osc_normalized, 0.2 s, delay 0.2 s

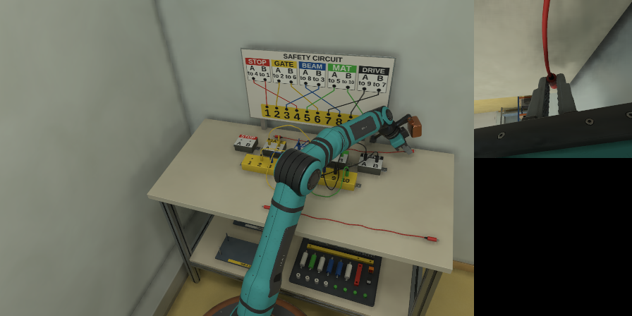R 895 -413 45, 21 -58 -79, 94 34 0, 13. Base. Camera -440 -353 1150, 66 38 -66, 39 -91 -14

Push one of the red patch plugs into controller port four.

[-0.035, -0.204, 0.007, 0.000, 0.000, 0.000, 0.99, 0.000, 0.000, 0.000]
